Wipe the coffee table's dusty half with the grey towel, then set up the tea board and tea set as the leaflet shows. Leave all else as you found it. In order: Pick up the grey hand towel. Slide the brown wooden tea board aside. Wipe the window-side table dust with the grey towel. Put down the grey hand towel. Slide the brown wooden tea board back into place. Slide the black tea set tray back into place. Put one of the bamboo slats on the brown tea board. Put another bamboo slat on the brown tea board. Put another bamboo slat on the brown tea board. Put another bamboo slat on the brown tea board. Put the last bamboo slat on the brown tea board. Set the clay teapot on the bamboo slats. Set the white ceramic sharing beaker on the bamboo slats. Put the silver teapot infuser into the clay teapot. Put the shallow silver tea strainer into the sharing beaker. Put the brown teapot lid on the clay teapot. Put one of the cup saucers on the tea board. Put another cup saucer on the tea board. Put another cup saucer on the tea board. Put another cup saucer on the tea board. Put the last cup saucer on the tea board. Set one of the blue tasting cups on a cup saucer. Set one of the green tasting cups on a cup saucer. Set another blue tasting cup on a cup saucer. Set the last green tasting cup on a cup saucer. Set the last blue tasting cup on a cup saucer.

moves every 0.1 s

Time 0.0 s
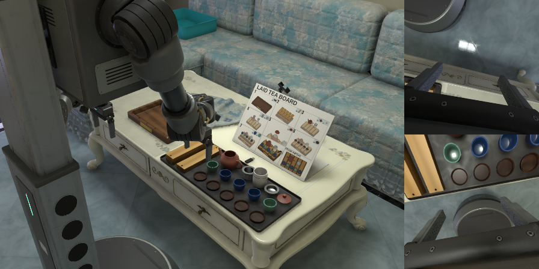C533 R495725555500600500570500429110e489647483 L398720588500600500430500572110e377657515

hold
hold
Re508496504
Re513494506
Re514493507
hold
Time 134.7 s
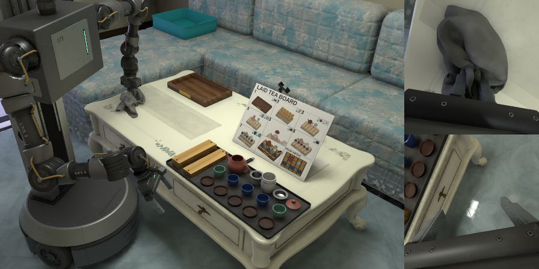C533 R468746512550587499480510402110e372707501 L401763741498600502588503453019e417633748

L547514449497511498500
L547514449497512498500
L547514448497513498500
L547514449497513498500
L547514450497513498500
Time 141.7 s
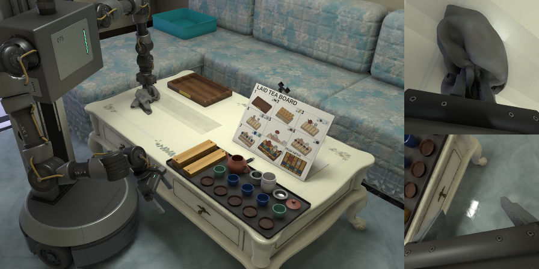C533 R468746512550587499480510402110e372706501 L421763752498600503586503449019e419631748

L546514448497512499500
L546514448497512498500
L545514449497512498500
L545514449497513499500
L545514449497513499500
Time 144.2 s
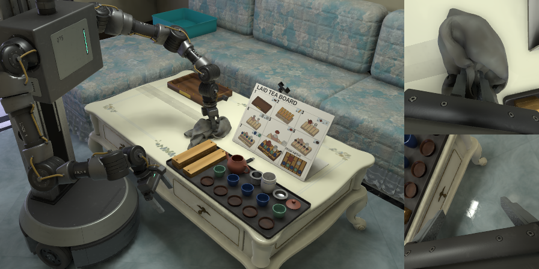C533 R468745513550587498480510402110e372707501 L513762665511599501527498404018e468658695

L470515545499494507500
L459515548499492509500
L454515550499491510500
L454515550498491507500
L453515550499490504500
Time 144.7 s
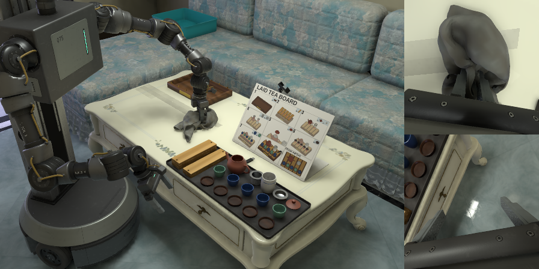C533 R468745512550587499480510402110e372707501 L495762687501600501540500408018e458655713

L453515551499489502500
L454515549499488502500
L454514550500488502500
L454514549500488502500
L455515549499487501500
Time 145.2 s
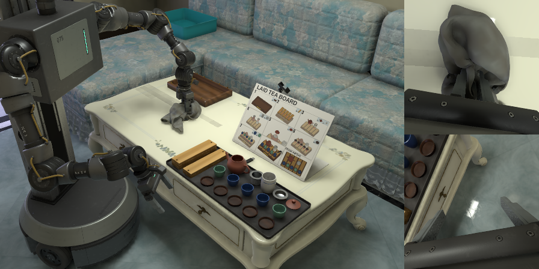C533 R468746513550587499480510402110e372707501 L474763709500600501556501417018e442649732

L454514549499487501500
R501500501 L454514549499487501500
L455515549500487502500
L455514549500487502500
L455514548499487501500
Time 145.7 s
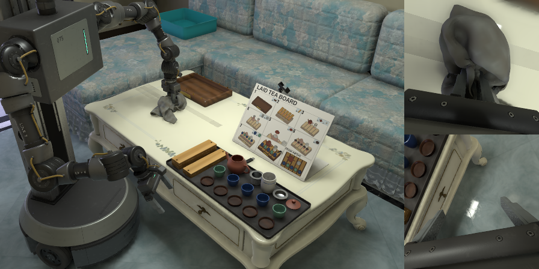C533 R468746512550587499480510402110e372707501 L454763732500600501571501430018e429639742

L455514548499487501500
L456514547499487501500
L456514548500487501500
L456514547500487500500
L455514547500487500500
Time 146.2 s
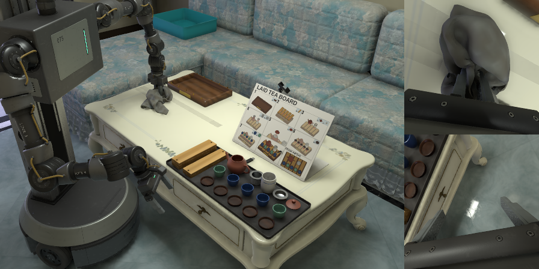C533 R468746512550587499480510402110e372707501 L434763754500600501584501445018e421633747

L456514547499488500500
L457514546501488500500
L457514546504488499500
L458514545507489498500
L460513544509489498500
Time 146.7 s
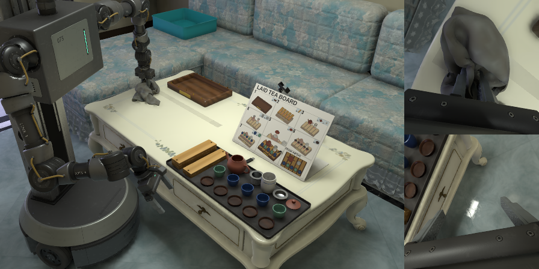C533 R468746512550587499480510402110e373707501 L413762777501600508592503460018e417635748

L470513540510491497500e496525497
L485513533509493497500e497523497
R500499501 L507512526508497497500
L520512522508498498500
L520513513505499498500
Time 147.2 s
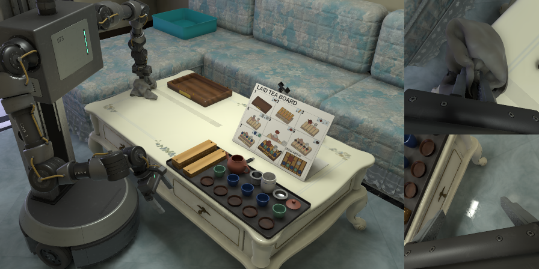C533 R468746512550587499480510402110e373707501 L411762792503597524594506466018e416639747

R500500501
L505513499
hold
hold
hold
L516513488497501499500
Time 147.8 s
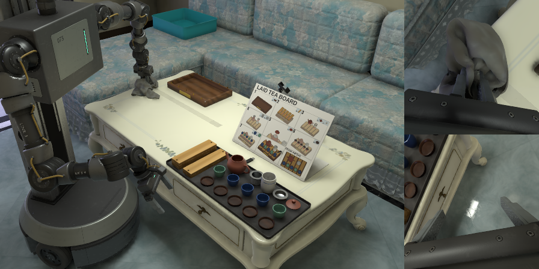C533 R468746512550587499480510402110e372707501 L412762793503597525594506466018e417640747

L528514475494503499500
L539514461490506500500
L543514452487507501500
L545515448487508502500
L545515447488510503500
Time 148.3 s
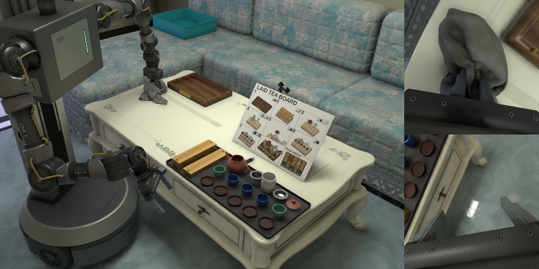C533 R468746512550587499480510402110e372707501 L430762775501599512589504454018e420635747

L546515446489511502500
L546515446490511502500
L545515447492511501500
L545515447494512500500
L545514448495512499500
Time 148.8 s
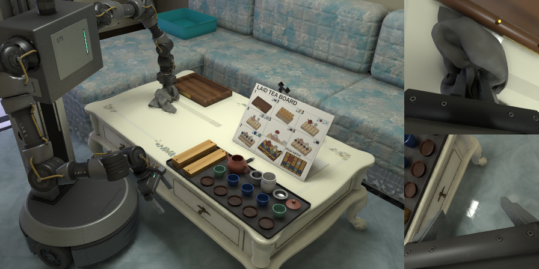C533 R468746512550587499480510402110e372707501 L450763753498600503579503439018e424636745

L545514447496513499500
L544514448497513499500e524520484
L544514448497513499500
L545514448497513499500
L543514450497513500500
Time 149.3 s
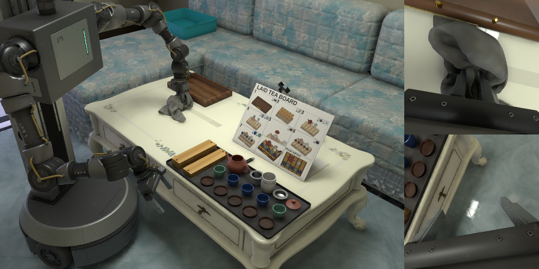C533 R468746512550587499480510402110e372707501 L470763730499600503566503425018e435643738

L543514449497513500500
L543514449497514499500
L542514450497514499500
L543514450498513499500
L543514451499513497500e530515463
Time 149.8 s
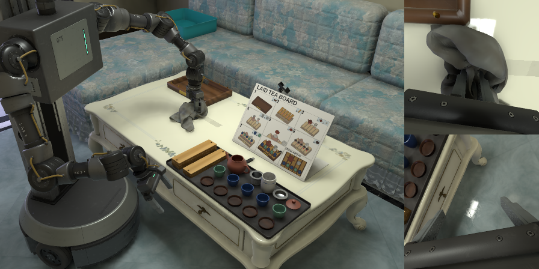C533 R468745512550587498480510402110e372707501 L491763707499600503551503414018e449651725

L543514450499513494500
L542513451500513492500
L542513451500512492500
L542513451500512491500
L542513451499512490500
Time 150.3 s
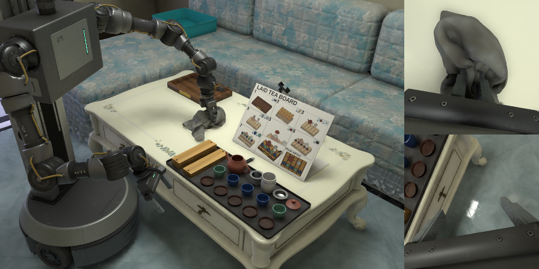C533 R468745512550587498480509402110e372707501 L512762684513599505534501406018e462655708

L540513453499511489500
L536512458499510489500
R502501502 L523513473499507493500
hold
hold
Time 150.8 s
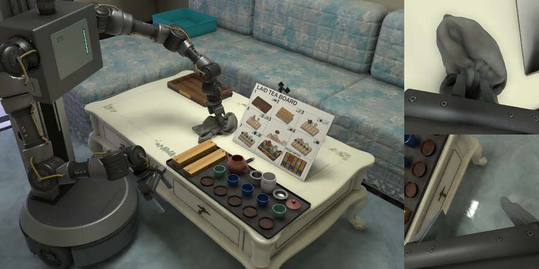C533 R468745513550587498480510402110e372707501 L524762671524597505525499403018e467658696

hold
hold
L500502500498502503500
L500489502497502505500
L501472504498502505500
